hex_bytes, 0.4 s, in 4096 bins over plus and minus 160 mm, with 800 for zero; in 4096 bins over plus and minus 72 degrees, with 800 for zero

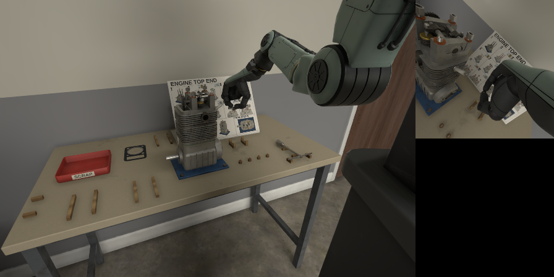R 98 263 787, -5 100 -2, -68 -2 74, 1, tips 23 41 129, 25 68 131, 8 54 77, -14 51 68. Base. Camera 1218, -1 45 90, 100 1 0

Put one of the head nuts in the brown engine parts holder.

788729CE580F7E6860FFF800800800800800800800800800800800800800800800
